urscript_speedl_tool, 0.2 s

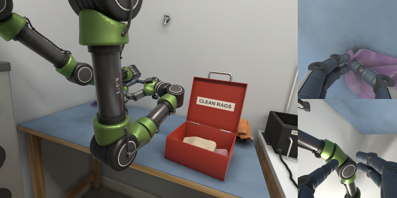R -87 177 826, -93 24 26, -4 65 -76, 32, tips 0 -25 145, 12 24 147, -12 24 146. L -159 348 1116, -4 100 1, -91 -4 41, 0, tips 0 12 145, 12 -4 146, -12 -2 146. Base. Camera 397, 2 25 97, 100 -7 0

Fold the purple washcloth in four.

speedl(in_tool([0.000, 0.000, 0.000, 0.00, 0.00, 0.00]), a=5) # right
rq_move(191) # right
set_thumb([0.000, 0.000, 0.000]) # right
set_index([0.000, 0.000, 0.000]) # right
set_middle([0.000, 0.000, 0.000]) # right
speedl(in_tool([0.037, 0.026, -0.055, -0.19, 0.23, 0.36]), a=5) # left
rq_move(255) # left
set_thumb([0.000, 0.000, 0.000]) # left
set_index([0.000, 0.000, 0.000]) # left
set_middle([0.000, 0.000, 0.000]) # left
set_base([0.000, 0.000, 0.00])
